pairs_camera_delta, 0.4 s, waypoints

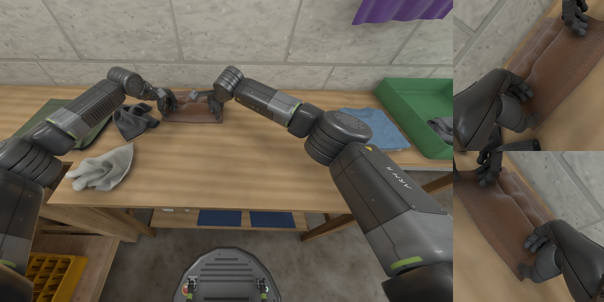R -47 -155 686, -1 58 82, -37 -76 53, 29, tips 15 25 125, 21 69 125, 4 69 126, -13 70 122, -28 72 109. L -235 -162 693, 1 58 82, -38 76 -53, 30, tips 15 -25 124, 21 -69 125, 4 -69 125, -12 -70 121, -27 -72 109. Base. Head 0 46. Camera 1272, 0 -59 -81

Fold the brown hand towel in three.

R: position x=+0 y=+8 z=+4 grip=-1 thumb thumb_x=+0 thumb_y=+0 thumb_z=+0 index index_x=+0 index_y=+0 index_z=+0 middle middle_x=+0 middle_y=-1 middle_z=-1 ring ring_x=+0 ring_y=+0 ring_z=+0 little little_x=+0 little_y=+0 little_z=+0 | L: position x=-2 y=+5 z=+4 rotation rx=-0.3 ry=-0.2 rz=-0.3 grip=-1 thumb thumb_x=+0 thumb_y=+0 thumb_z=+0 index index_x=+0 index_y=+0 index_z=+0 middle middle_x=+0 middle_y=+0 middle_z=+0 ring ring_x=+0 ring_y=+0 ring_z=+0 little little_x=+0 little_y=+0 little_z=+0 | base forward=+0 left=+0 turn_left=+0.0 | head pan=-0.2 tilt=+0.0
